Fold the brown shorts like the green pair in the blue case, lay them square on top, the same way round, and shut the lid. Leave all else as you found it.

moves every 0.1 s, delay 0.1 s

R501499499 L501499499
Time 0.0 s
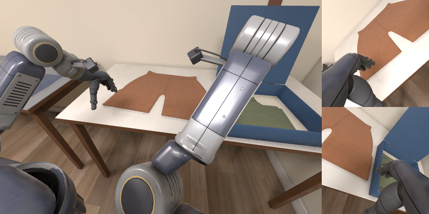C541 R546568328500600500534500594096t515488623i521606624m504606625r487607622l472604602e497566263 L447575345500600500465500406096t515512623i521394624m504394625r487393622l472396602e388571283 E520540

R501497499 L500497499
R501491498e500492500 L500491499e500492500
R501483498e500484500 L501482498e500484500
R500476498e500478500 L501475498e500477500
R501473498e501475501 L501472498e501475501
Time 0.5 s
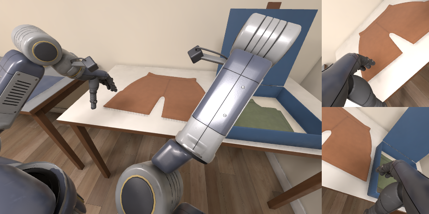C541 R546568328500600500534500594096t515488623i521606624m504606625r487607622l472604602e497567263 L447574344500600500465500406096t515512623i521394624m504394625r487393622l472396602e388571283 E520540

R501473499e501475501 L500473499e501476501
R501477499e500477500 L501477499e500478500
R500478499e500478500 L501478499e500479500
R500478499e500479500 L501478498e500479500
R501482498e500482500 L501481498e500482499
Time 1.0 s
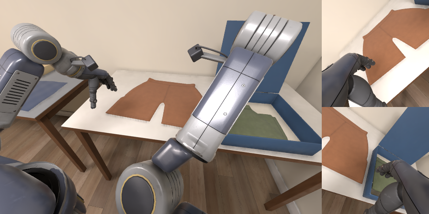C541 R546567328500600500534500594096t515488623i521606624m504606625r487607622l472604602e497566264 L447573344500600500465500406096t515512623i521394624m504394625r487393622l472396602e388571284 E520540

R501489498e499488499 L501489499e500488499
L500496499
hold
hold
hold
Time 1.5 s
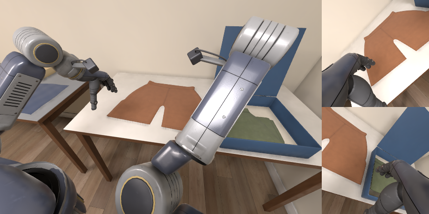C541 R546569328500600500534500594096t515488623i521606624m504606625r487607622l472604602e497566263 L447575344500600500465500406096t515512623i521394624m504394625r487393622l472396602e388571283 E520540

hold
R501499499
R501498500501500500500
R501496502503499500500
R500493505505498501500e503502504
R499489507506497501500e507505507
R500486509508497500500e507507508
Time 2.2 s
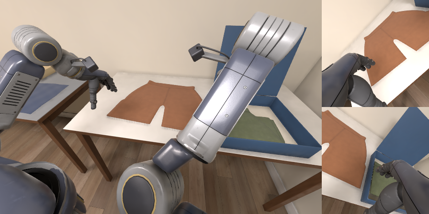C541 R546566330499600505532496594096t515488623i521606624m504606625r487607622l472604602e497565264 L447574344500600500465500406096t515512623i521394624m504394625r487393622l472396602e388570283 E520540

R499484511510496500500e509506509
R498482512511494500500e510508510
R496478514512493500500e513508512
R495477514513492499500e515511513
R493474513514491498500e516511513
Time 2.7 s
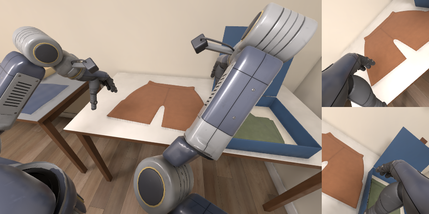C541 R544557338499597524523477595096t515488623i521606624m504606625r487607622l472604602e502570269 L447575344500600500465500406096t515512623i521394624m504394625r487393622l472396602e388571283 E520540

R490473512515490498500e516511512
R487473511515488498500e517511512
R484473510514486497500e520512513
R480475507514485495500e524514514
R476478505514483495500e526516513
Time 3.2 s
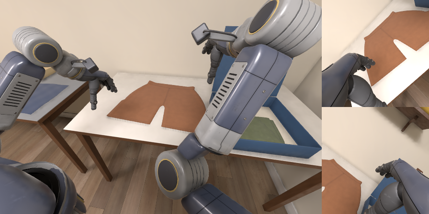C541 R537542346496588548500452588096t515488623i521606624m504606625r487607622l472604602e512576276 L447575344500600500465500406096t515512623i521394624m504394625r487393622l472396602e388571283 E520540

R473482502512482494500e525515511
R470486498511481494500e526513510
R467492495509479494500e527514509
R466499492507478493500e529515508
R465505489505478493500e531514507
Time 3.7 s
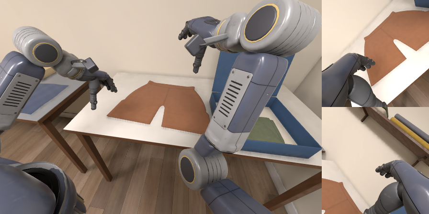C541 R520534347486578562464438570096t515488623i521606624m504606625r487607622l472604602e526583282 L447575344500600500465500406096t515512623i521394624m504394625r487393622l472396602e388571283 E520540

R465511485503477493500e531514505
R465515481502476492500e532512504
R464520478501476490500e533509504
R464525476499478488500e535504504
R467528475498480487500e533500503
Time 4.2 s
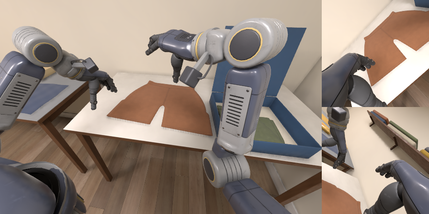C541 R500543338475579556429445544096t515488623i521606624m504606625r487607622l472604602e543589285 L447575344500600500465500406096t515512623i521394624m504394625r487393622l472396602e388570283 E520540

R473532476496482487500e531498502
R479537477494484487500e530497501
R484540478492486488500e529496500
R489542479490487489500e527496499
R495543479489489489500e525497498
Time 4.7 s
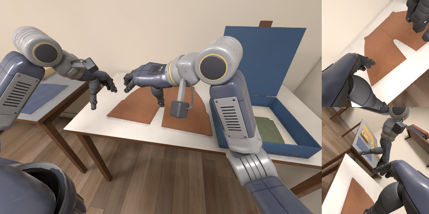C541 R487563325481589541408469524096t515488623i521606624m504606625r487607622l472604602e560589286 L447575344500600500465500406096t515512623i521394624m504394625r487393622l472396602e388571283 E520540

R499542480489490490500e523497497
R502539481488492492500e522496497
R505536482488494493500e519495497
R506533483488495493500e516496497
R507528485489496494500e514497497
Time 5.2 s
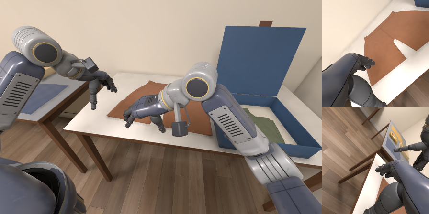C541 R488585315492598518401490513096t515488623i521606624m504606625r487607622l472604602e573587285 L447575344500600500465500406096t515512623i521394624m504394625r487393622l472396602e388571283 E520540

R507524487490497495500e512498497
R507519488492498497500e511498497
R506515490494498497500e510498497
R505511492495499498500e506499498
R503506495497499499500e503500499
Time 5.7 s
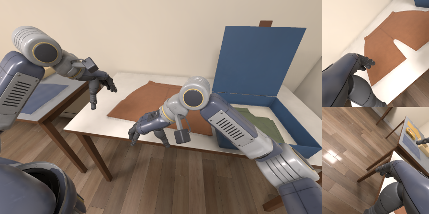C541 R491597308499600502400499509096t515488623i521606624m504606625r487607622l472604602e579585283 L447575344500600500465500406096t515512623i521394624m504394625r487393622l472396602e388571283 E520540

hold
R501500498
hold
hold
hold
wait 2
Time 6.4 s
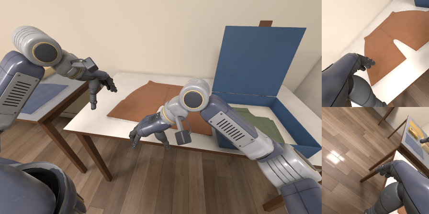C541 R492598307500600500400500509096t515488623i521606624m504606625r487607622l472604602e580585283 L447575344500600500465500406096t515512623i521394624m504394625r487393622l472396602e388570283 E520540

R501498498
hold
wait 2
E490505
E465517
E432534
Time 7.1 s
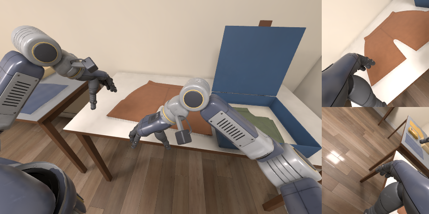C541 R491598307500600500400500508096t515488623i521606624m504606625r487607622l472604602e580585284 L446574344500600500466500406096t515512623i521394624m504394625r487393622l472396602e387570282 E520540

E402550
E385558
E386557
E406547
E439531
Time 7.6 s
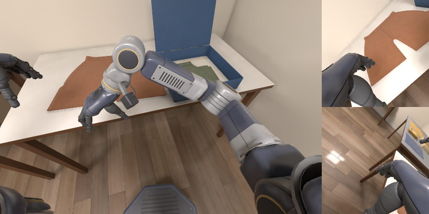C555 R453591296500600500408500461096t515488623i521606624m504606625r487607622l472604602e542579316 L396568308500600500513500401096t515512623i521394624m504394625r487393622l472396602e372564225 E492554

hold
hold
hold
hold
hold
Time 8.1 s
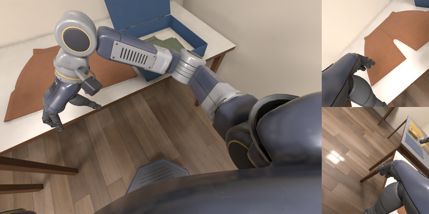C561 R439589286500600500418500442096t515488623i521606624m504606625r487607622l472604602e522576324 L381565285500600500534500406096t515512623i521394624m504394625r487393622l472396602e375561200 E480560

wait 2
B502503498
B506510495
B511518491
B516525486
B520532482
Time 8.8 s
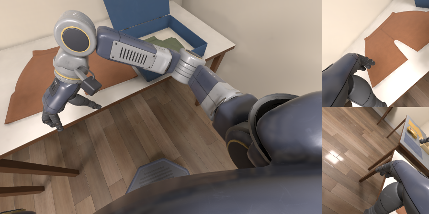C561 R439589286499600500418500442096t515488623i521606624m504606625r487607622l472604602e521576325 L380565285500600500534500406096t515512623i521394624m504394625r487393622l472396602e374561200 E480560

B524538479
B527544477
B530548474
B533552472
B535555470
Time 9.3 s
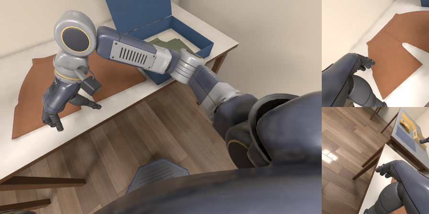C561 R439589286500600500418500442096t515488623i521606624m504606625r487607622l472604602e522576324 L380565285500600500534500406096t515512623i521394624m504394625r487393622l472396602e375561200 E480560

B537557469
B538558468
B538559468
B537558468
B535556469
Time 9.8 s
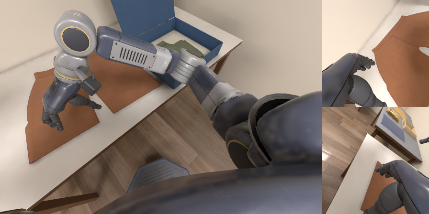C561 R439589286500600500418500442096t515488623i521606624m504606625r487607622l472604602e522576324 L381566285500600500534500406096t515512623i521394624m504394625r487393622l472396602e375561200 E480560

B534553471
B532549473
B529545475
B525540478
B521534482
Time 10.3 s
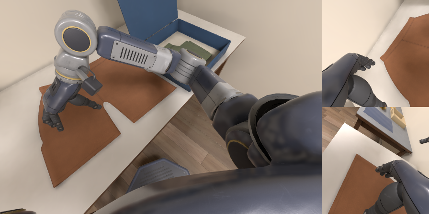C561 R440589286500600500418500442096t515488623i521606624m504606625r487607622l472604602e521576324 L381566285500600500534500406096t515512623i521394624m504394625r487393622l472396602e373561201 E480560

B517527485
B512520489
R503499499 B508513493
hold
hold
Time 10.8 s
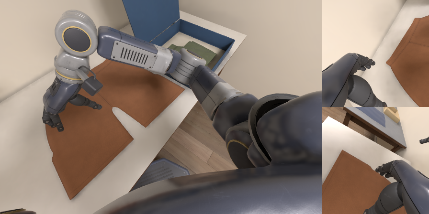C561 R440589286500600500418500442096t515488623i521606624m504606625r487607622l472604602e523576324 L381566285500600500534500406096t515512623i521394624m504394625r487393622l472396602e376561200 E480560

hold
hold
hold
hold
hold
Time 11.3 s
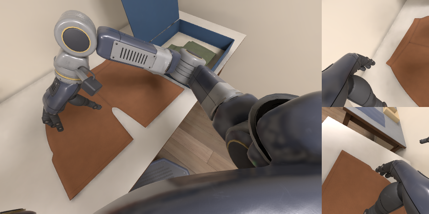C561 R439589286500600500418500442096t515488623i521606624m504606625r487607622l472604602e522576324 L381565285500600500534500406096t515512623i521394624m504394625r487393622l472396602e375561200 E480560

hold
hold
E507498
E529493
E561486
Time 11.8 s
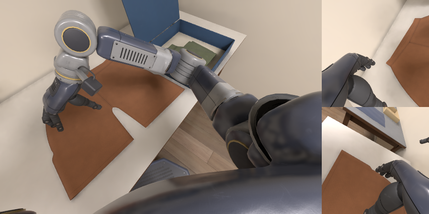C561 R439589286500600500418500443096t515488623i521606624m504606625r487607622l472604602e523576324 L381565286500600500533500406096t515512623i521394624m504394625r487393622l472396602e375561201 E480560

E594479
E617474
E624473
E614475
E587481
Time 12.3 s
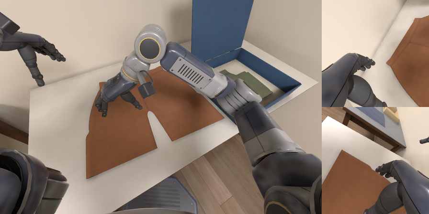C555 R474591306500600500401500486096t515488623i521606624m504606625r487607622l472604602e565579301 L421568332500600500487500401096t515512623i521394624m504394625r487393622l472396602e377564259 E507554

hold
hold
hold
hold
hold
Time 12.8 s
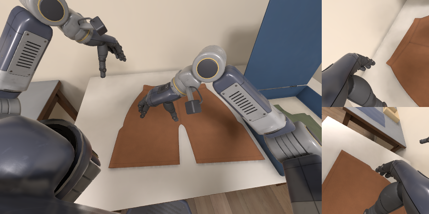C551 R499593309500600500401500516096t515488623i521606624m504606625r487607622l472604602e585580278 L457570350500600500458500409096t515512623i521394624m504394625r487393622l472396602e393566293 E525550

hold
hold
R496500497t500505501i500495501m500494500r500494500l500496502 L503502502501502500500t500495501i500505501m500506500r500506500l500504502
R491500494500499500500t500512501i500488501m500488500r500488500l500491505 L505504506501505500500t500489501i500512501m500512500r500512500l500509505
R486501492500498500500t500512501i500487501m500488500r500488500 L507507510501508501500t500488501i500513501m500512500r500512500
R483501490500498500500t500512500i500489500m500488500r500488500l501494503 L510510512502510501500t500487500i500511500m500512500r500512500l500506503
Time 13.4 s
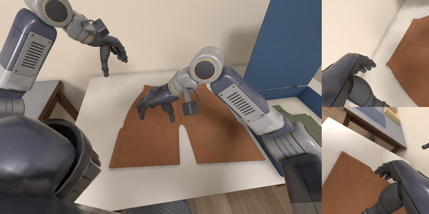C551 R496593308500600500401500516085t515497624i521596626m504597625r488598622l472598606e584580279 L458571352500600501453501412085t515504624i521404626m504403625r488402622l472402606e394567295 E525550

R480503488500497500500t500512500i500489500m500488500r500488500l501491503 L511513514503512501500t500488500i500511500m500512500r500512500l501509503
R478505487500497500500t500512500i500489500m500488500r500488500l500490502 L512515516503513501500t500488500i500511500m500512500r500512500l501510502
R478506487500497500500t500510500i500496500m500498500r500495500l500492501 L512516517503514502500t500490500i500504500m500503500r500506500l500508501
R479507488500497500500t500501500i500498500m500498500r500498500 L512517517503514502500t500498500i500502500m500502500
R480509488500497501500t500507499i500495499m500497499r500499500l500497500 L511518516503514501500t500493500i500505500m500503500r500501500l500503500e508511507
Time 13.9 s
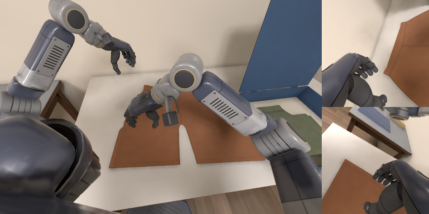C551 R485596302500600500401500510055t515514624i521582626m504584625r488582622l472585609e576581281 L464579362498600505433503425054t515486624i521418626m504417625r488418622l472415609e398573300 E525550

R481510488501497501500t501520497i500488499m500492499l500498500 L510518516503513501500t501480497i500513499m500508499l500502500e508509507
R481511488501497500500t500504500i500498500m500499500 L510519516503513501500t500497500i500502500m500501500
R481511488500497500500t500493501i500504501m500501501r500499500 L510520516503514501500t500507500i500496500m500499500
R482512489500497500500e489502502 L510521516503514501500t499512501
R483513489500497500500i500503500 L510521516504513501500
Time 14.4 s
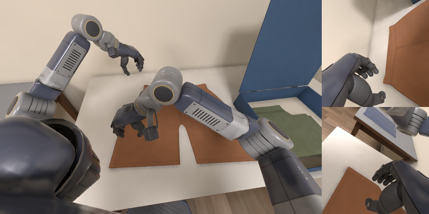C551 R474602296500600500400500505047t515517624i521579626m504580625r488581622l473583609e569583282 L470590372498599511416504445047t515483624i521421626m504420625r488419622l472417609e403579304 E525550

R484513489500498500500 L509521516503513501500
R484513489500498501500 L508521516503514501500
R485514489500497501500 L508522515503514501500
R485515490500497500500 L508523515503513501500
R486517490 L508524515503512501500e512505508
